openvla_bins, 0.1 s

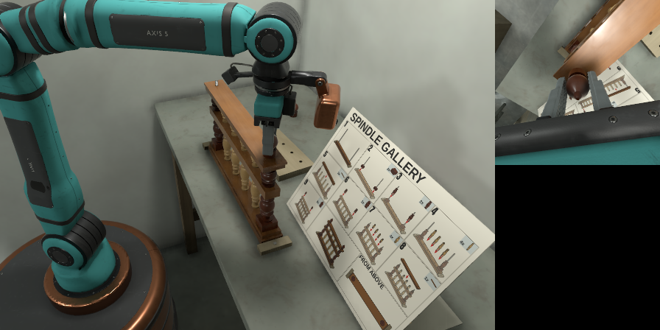R 44 -44 795, 0 79 62, 19 -61 77, 31. Camera 718, 0 -79 -61

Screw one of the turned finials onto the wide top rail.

128 128 128 128 162 154 0
